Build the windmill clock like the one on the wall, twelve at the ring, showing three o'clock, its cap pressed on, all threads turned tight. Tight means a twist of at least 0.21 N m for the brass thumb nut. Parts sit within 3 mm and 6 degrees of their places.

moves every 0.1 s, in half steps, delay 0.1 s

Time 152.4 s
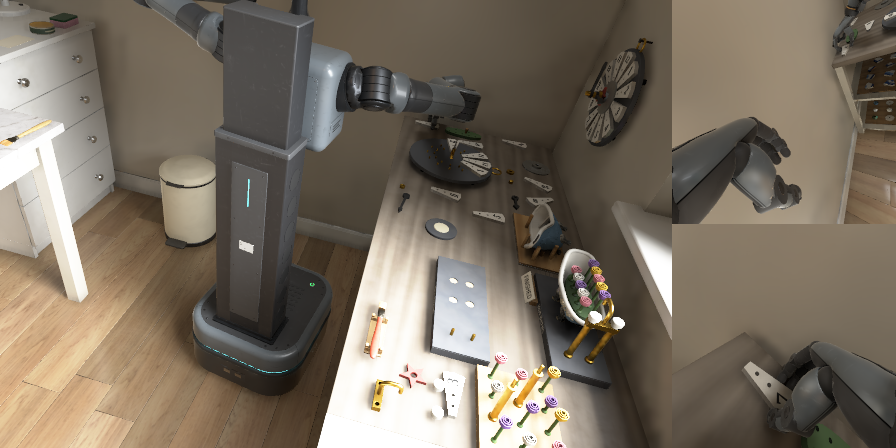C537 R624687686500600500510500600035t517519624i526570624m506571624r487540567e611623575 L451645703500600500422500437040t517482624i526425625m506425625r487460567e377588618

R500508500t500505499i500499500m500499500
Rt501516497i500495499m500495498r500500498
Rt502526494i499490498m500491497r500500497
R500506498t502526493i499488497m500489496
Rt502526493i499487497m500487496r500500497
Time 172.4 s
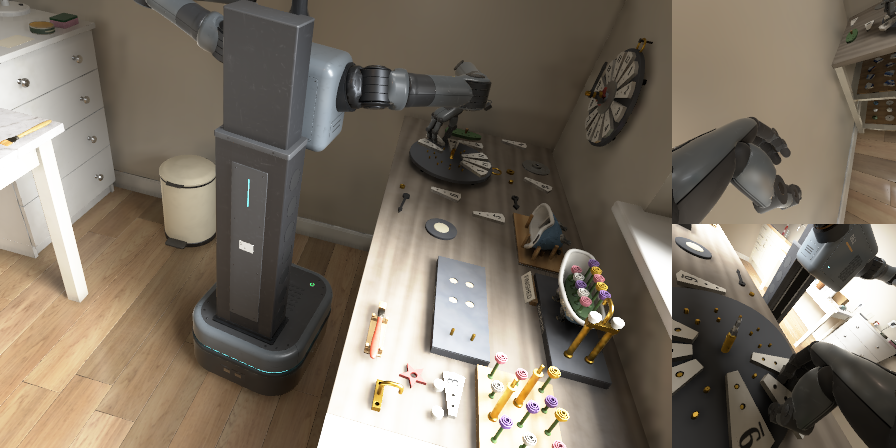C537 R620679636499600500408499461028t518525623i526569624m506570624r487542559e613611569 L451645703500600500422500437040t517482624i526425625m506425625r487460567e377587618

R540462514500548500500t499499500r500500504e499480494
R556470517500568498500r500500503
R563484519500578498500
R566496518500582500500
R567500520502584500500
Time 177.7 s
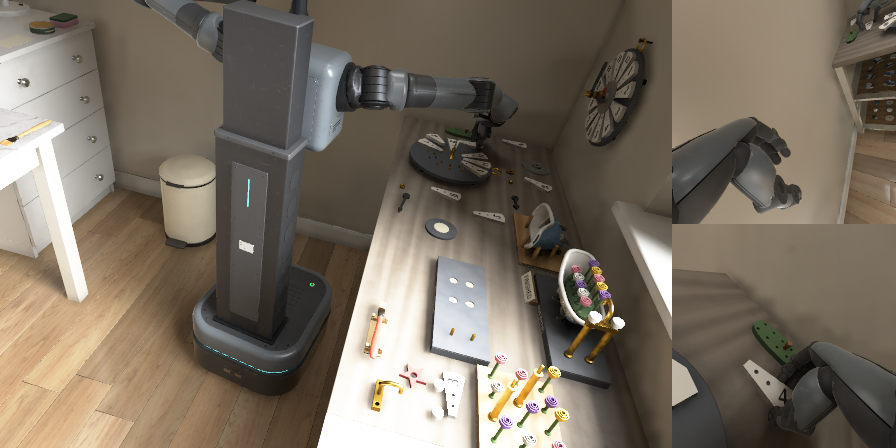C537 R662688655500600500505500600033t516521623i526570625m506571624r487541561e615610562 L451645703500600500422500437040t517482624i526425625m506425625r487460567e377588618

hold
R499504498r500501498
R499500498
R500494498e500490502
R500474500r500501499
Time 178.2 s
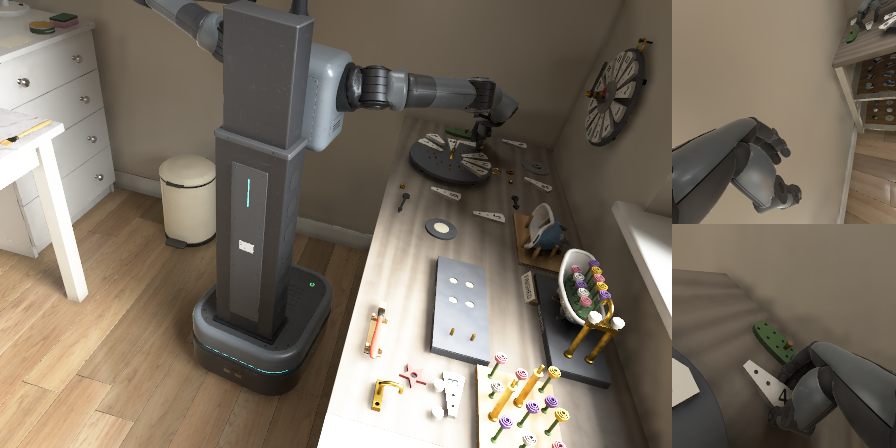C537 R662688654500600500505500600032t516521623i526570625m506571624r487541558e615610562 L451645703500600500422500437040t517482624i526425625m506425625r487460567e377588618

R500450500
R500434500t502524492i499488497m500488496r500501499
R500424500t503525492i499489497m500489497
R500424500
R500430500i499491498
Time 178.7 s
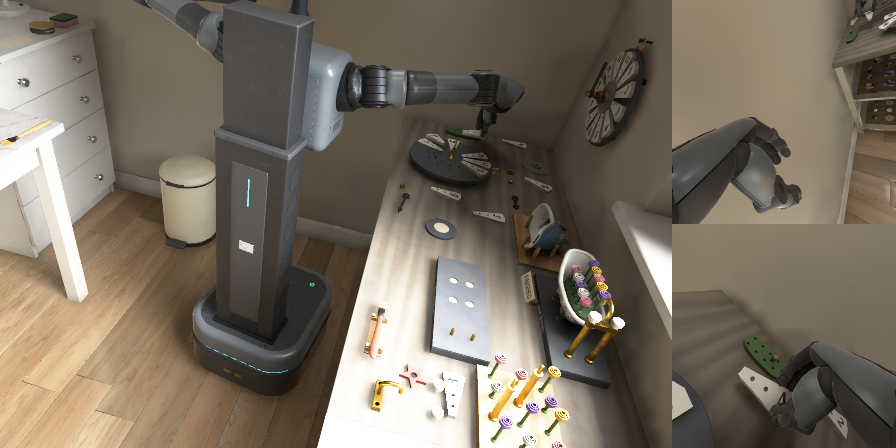C537 R662672654500600500505500600025t516525623i525564624m506567623r486543557e615604559 L451645703500600500422500437040t517482624i526425625m506425625r487460567e377587618

R500450500
R500470500
R500488500
hold
hold
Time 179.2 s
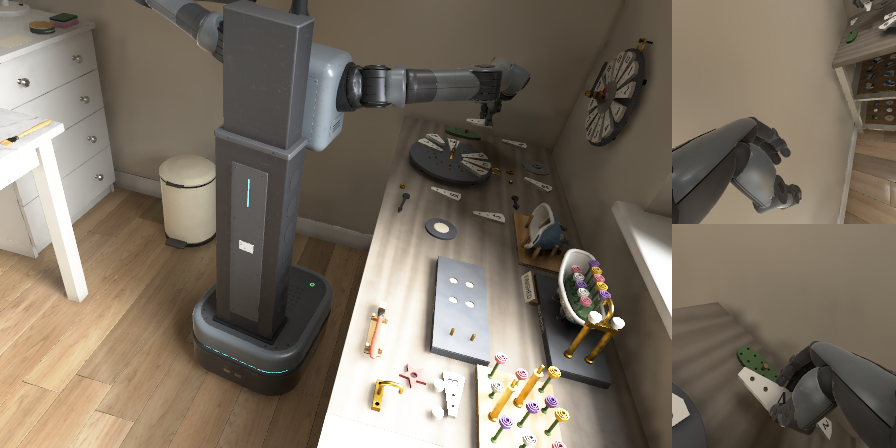C537 R662662654500600500505500600025t516525623i525565624m506567624r486543557e614600557 L451645703500600500422500437040t517482624i526425625m506425625r487460567e377587618

hold
B500500496
B500500484
R500500500 B500500467
R503500497 L504500499 B500500450
R505502495 L506498499 B500500438
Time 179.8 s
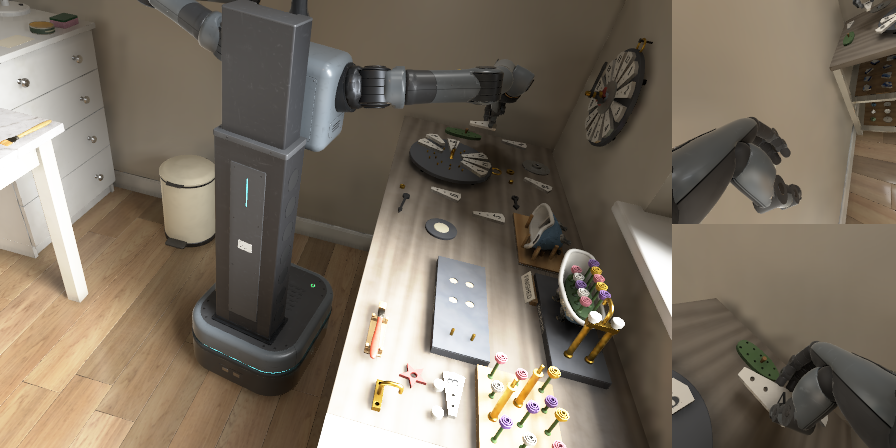C537 R666662647500600500509500600025t516525623i525565624m506567624r486543557e615600552 L457645705501600500420501440040t517482624i526425625m506425625r487460567e380587623

R503502495 L504498499 B500500432
B500500432
Rt505526492i499490497 B500500437
B500500446
B500500459
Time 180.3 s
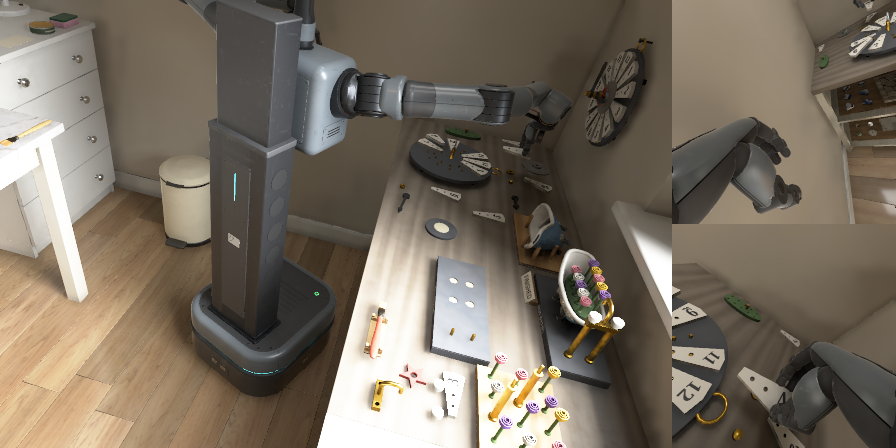C537 R684663599500600500533500595025t516525623i525565624m506567624r486543557e611600519 L496645706500600500408500462040t517482624i526425625m506425625r487460567e401587646

R500500502 B500500474
R499498504
R496498507 L496500501
R497498505
L498500501
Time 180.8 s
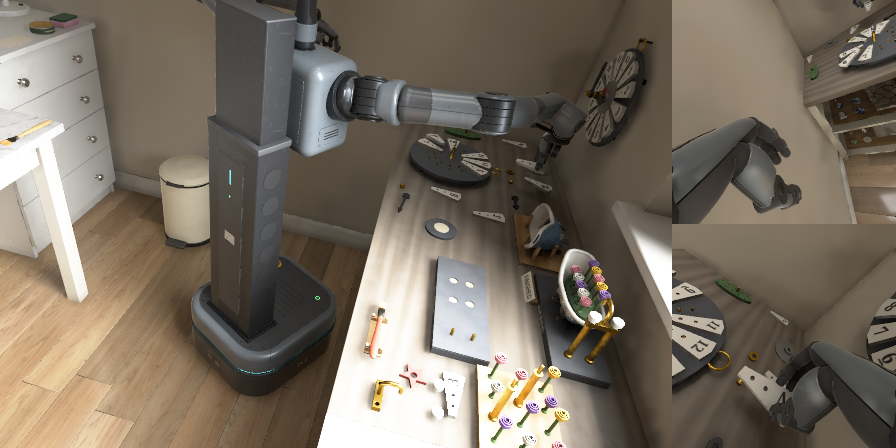C537 R688663582500600500541500591024t517525623i525565624m506566624r486543557e608600509 L510645705500600500405500470040t517482624i526425625m506425625r487460567e410587653

L500500500
hold
hold
hold
R489490502500506500500
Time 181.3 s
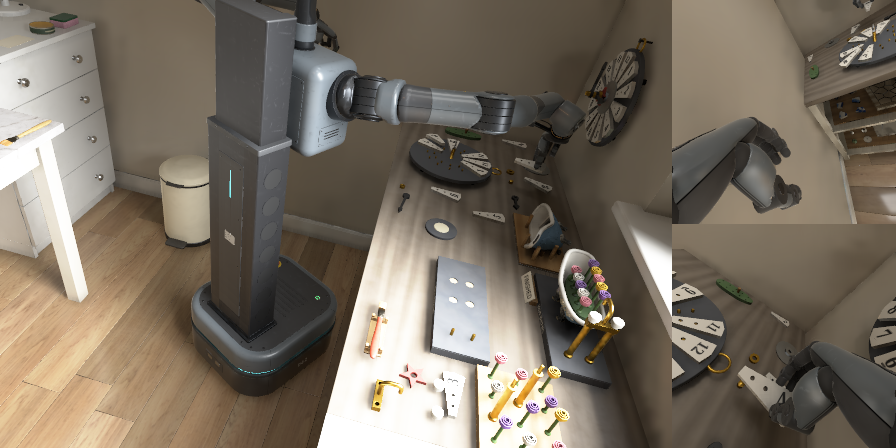C537 R687663582500600500540500591024t517525623i525565624m506566624r486543557e608600509 L509645705500600500405500470040t517482624i526425625m506425625r487460567e410587652

R477482503500516500500
R456472502500530500500
R435468505500542500500
R422474508500550498500
R415484511500554500500
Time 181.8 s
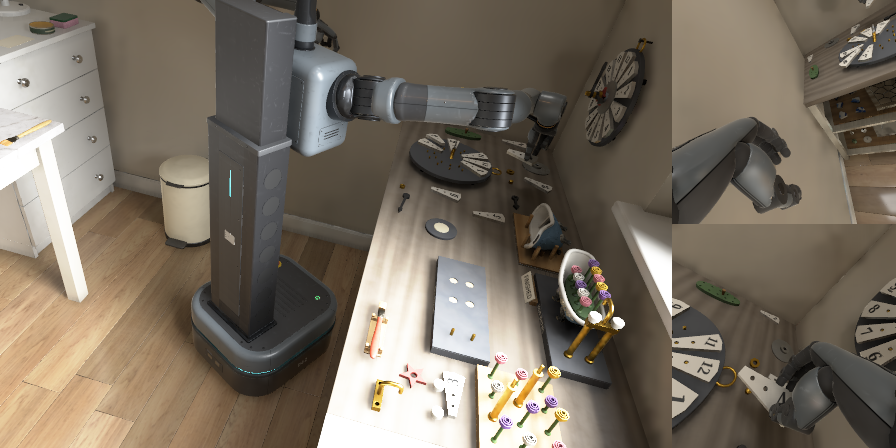C537 R676657583500600499563501578024t517525624i525565624m506566624r486543557e603594500 L509645705500600500405500470040t517482624i526425625m506425625r487460567e410587652

R411492512502556500500
R408496513502560500500 L500500500
R404498514502564500500
R400498515500566500500
R398500515500566500500
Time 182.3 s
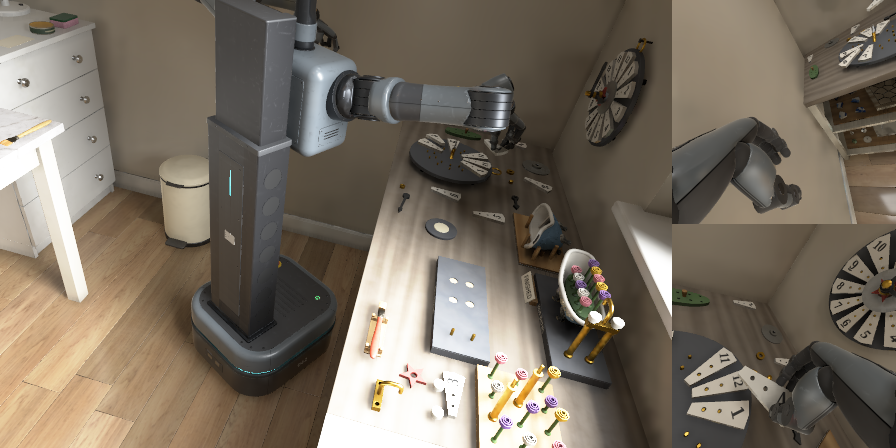C537 R651655586500600500595500533024t517525624i525565624m506566624r486543557e598591492 L509645705500600500405500470040t517482624i526425625m506425625r487460567e410587652

R398500513500566500500
R399504511500568502500e531506559
R398510513500568502500
R403522512500564502500
R409538511498558501500
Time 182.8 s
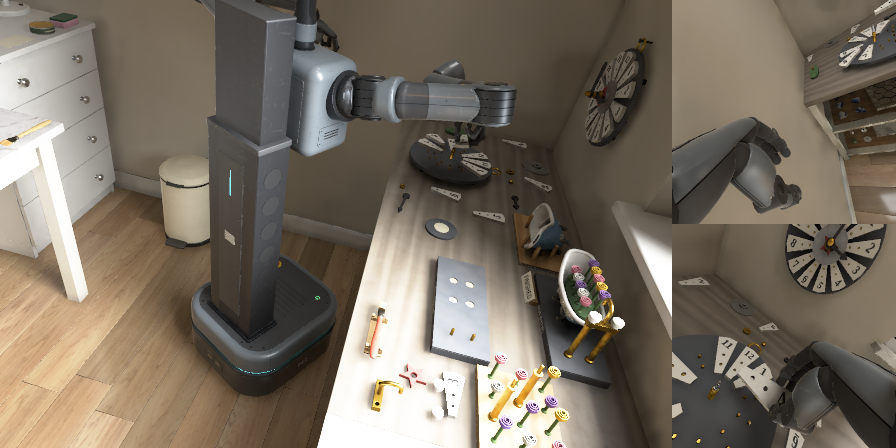C537 R623656589501600501596500471024t517525624i525565624m506566624r486543557e605593503 L509645705500600500405500470040t517482624i526425625m506425625r487460567e410587652

R426556509498548501500
R445568506498536501500
R471564501499520504500e509524539
R490552500
R496532499
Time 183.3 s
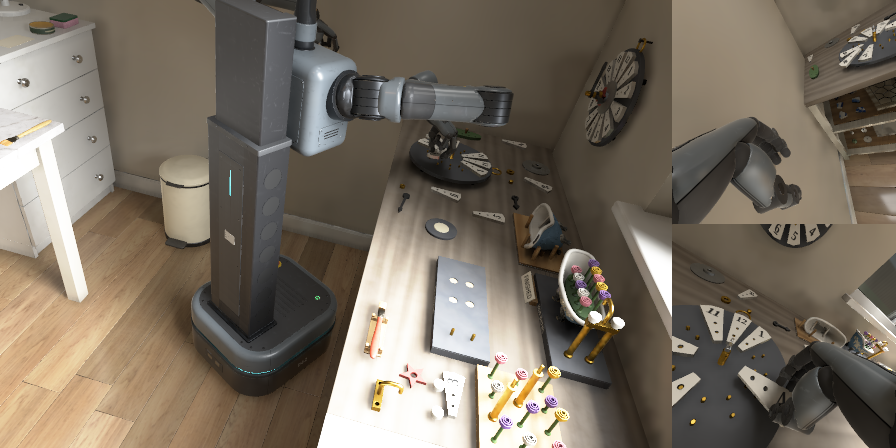C537 R609671590500600500581500441024t517525624i525565624m506566624r486543557e611601520 L509645705500600500405500470040t517482624i526425625m506425625r487460567e410587652

R498516500
R500506500500500500500
hold
R500500502
hold
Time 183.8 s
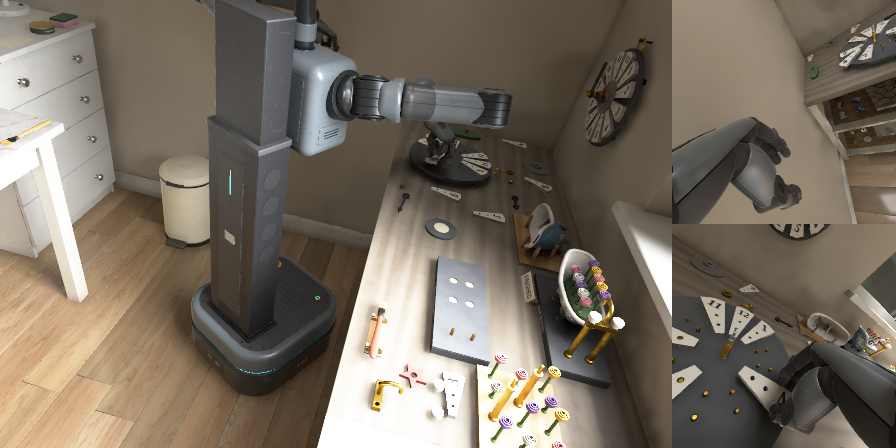C537 R609675590500600500581500441024t517525624i525565624m506566624r486543557e611603521 L509645705500600500405500470040t517482624i526425625m506425625r487460567e410587652

hold
hold
R503502497503504503500
R504506493507510506500
R505512489509512506500
R504518491509510506500
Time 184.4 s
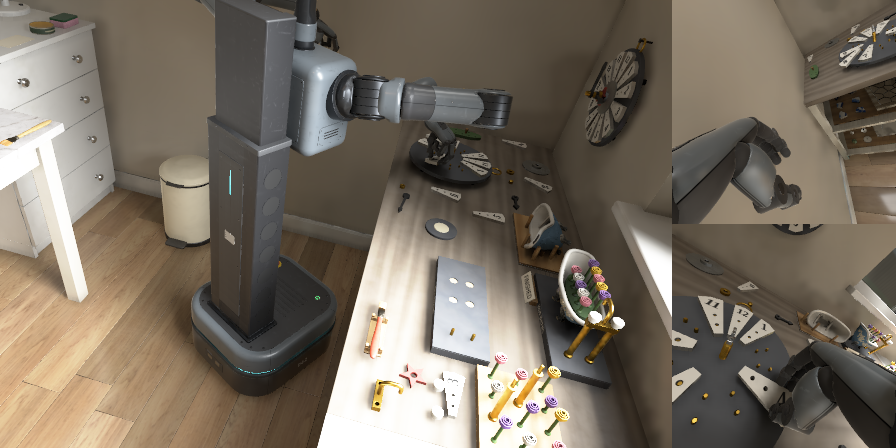C537 R609675590498600503579503439024t517525624i525565624m506566624r486543557e611603520 L509645705500600500405500470040t517482624i526425625m506425625r487460567e410587652

R503518495505506503500
R500516498
R500514498
R500514498
Rt502524492m500489496
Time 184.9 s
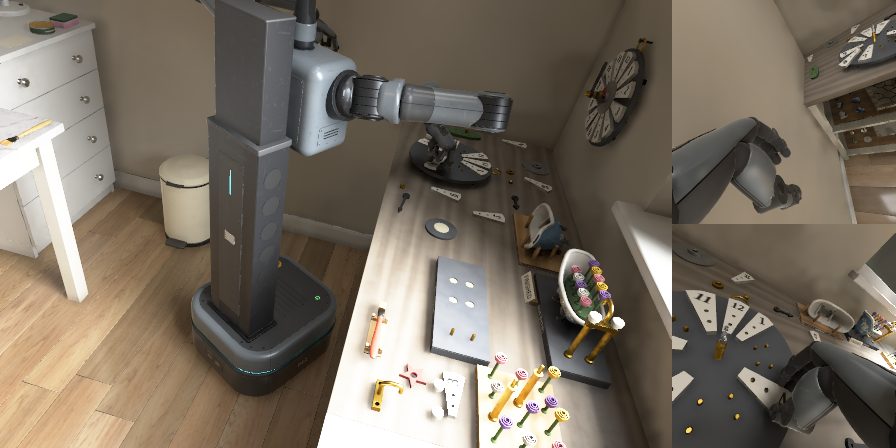C537 R610679589496600508576508435024t517525623i525564624m506567624r486543557e610603517 L509645705500600500405500470040t517482624i526425625m506425625r487460567e410587652

L502500500
hold
R499512498
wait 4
R499514498
hold
hold
hold
R498512500498504501500
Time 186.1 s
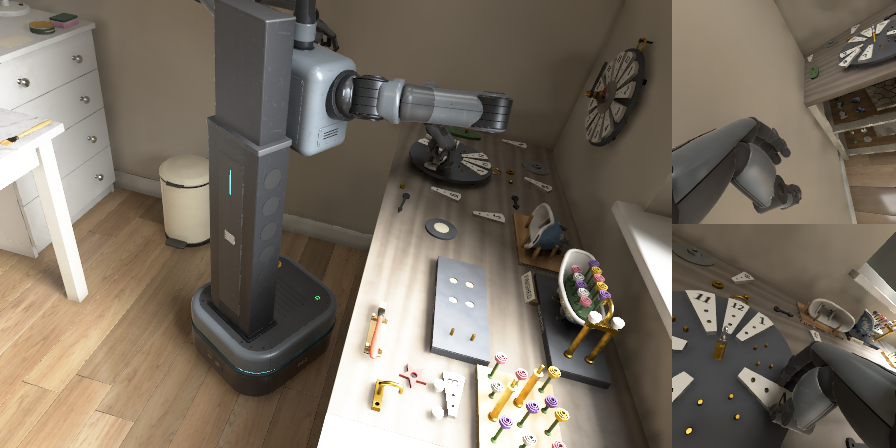C537 R610679589496600508575509435024t517525623i525564624m506567624r486543557e610603517 L508645705500600500405501470040t517482624i526425625m506425625r487460567e410587652

R498512501498508501500
R498512501498506500500
hold
R498512501
hold
hold
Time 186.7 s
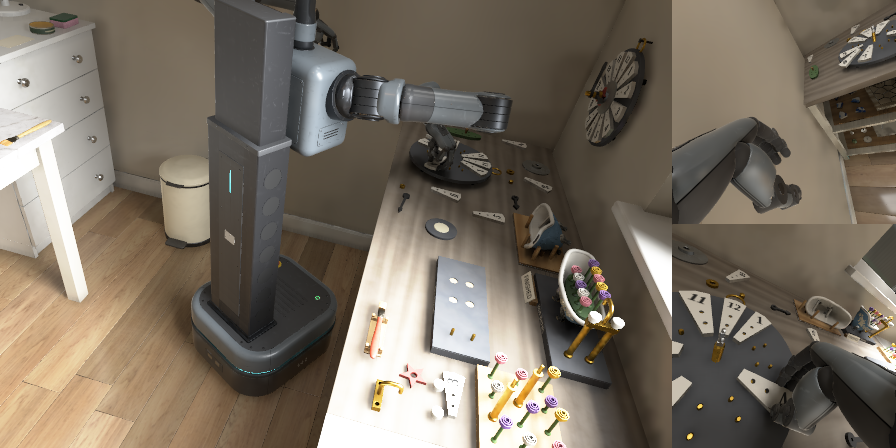C537 R610679589496600508573509432024t516525623i525564624m506567624r486543557e611604518 L509645705500600500405500470040t517482624i526425625m506425625r487460567e410587652

R498512500t505524493i499490497m500487496
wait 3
R498510500t502512497i500495499m500493498 L512500495t500505500i501494500m500494500
R498508500t500500499i500500501m500499500 L528502486t500506500i501493500m500493500
R498506501t500499500i500501500m500501500 L556502472500502500500
R498504501t500498500i500501500m500502500 L582502458500504500500
R498504500t500497500i500502499 L599506447500504500500
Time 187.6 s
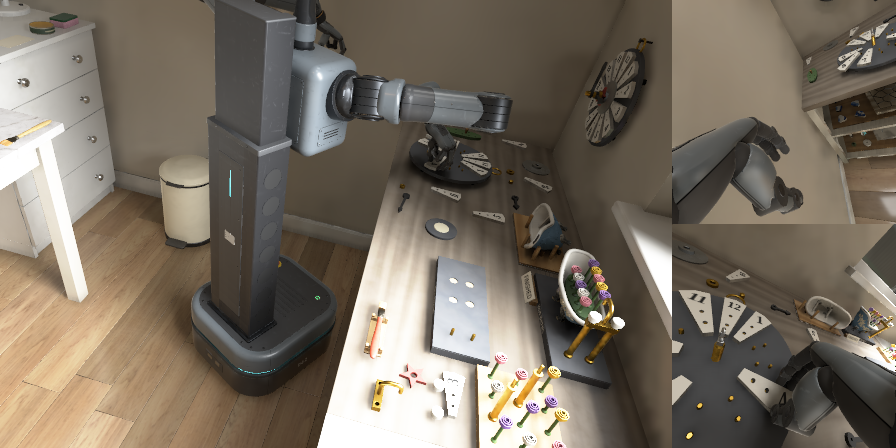C537 R609679589496600508573509432026t516525623i525565625m506569624r486543557e611604518 L517645700500600500404500471052t517487624i527419625m506419625r487460567e412587655

R500502500t500496501i500502500m500502500 L606508443500504500500
R500498500t500490501i501510500m500509500r500499504 L606508441500504500500
R502490500t501488500i501512500m500510500r500498506 L604510440500506500500e579498541
R506474501498490500500t501491500m500506500r500498507 L604514442e586498537
R519458505498480500500t501498500r500499505 L604514442500504498500e589504533
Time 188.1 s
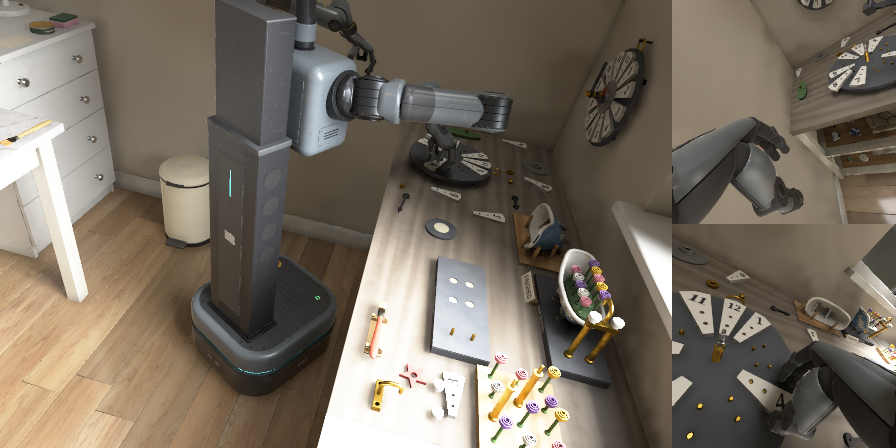C537 R610677589496600507573508432047t516514623i526576624m506579625r487541561e610604518 L545647684499600500403499475053t517487624i527419625m506418625r487460567e431587667

R560442514497464497500t500502500r500500504 L604516440500504498500e596508529
R601434524495450497500 L604518442500504498500e600510521
R615448525495442497500 L604522442500504498500e604512512
R611468524497438495500 L604524442500504498500
R604486522497440493500 L604526442500504498500
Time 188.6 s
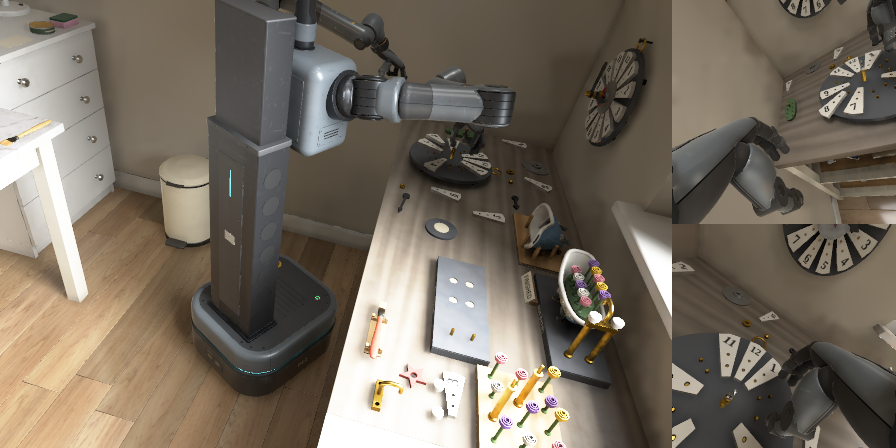C537 R634663595496600501596504474048t517514623i526579624m506579625r487541566e608597510 L577653667500600500402500479053t517487624i527419625m506418625r487460567e464590673

R591496522497446493500 L604528444500504500500
R566500516499462494500 L604530444500504500500e606522478
R539502507501478496500 L604532444500504498500e606524468
R516502502 L599530447500504498500e597528461
L587530453500504498500e588528457
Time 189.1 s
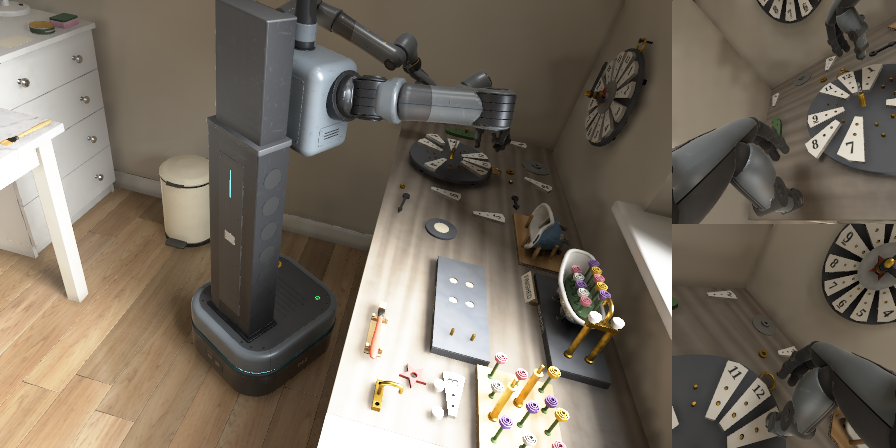C537 R650662598500600499600500504048t517514623i526579624m506579625r487541566e607598508 L605662651499600500401499483053t517487624i527419625m506418625r487460567e494597666

L561522467
R500500502 L535512482500502498500
L515504495
hold
hold
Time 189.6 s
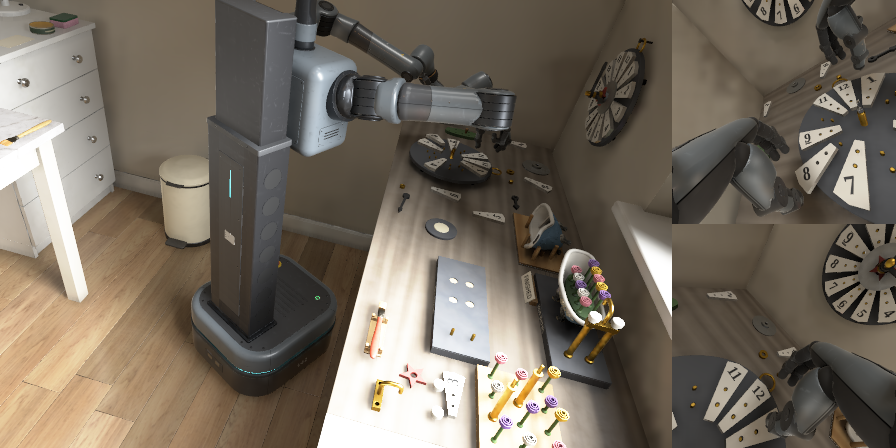C537 R650662598500600500600500504048t517514623i526579624m506579625r487541566e607598508 L615665646500600500401500485053t517488624i527418625m506418625r487460567e503600661

R498500500500498500500
hold
hold
R500500498 L503510497
L508520494
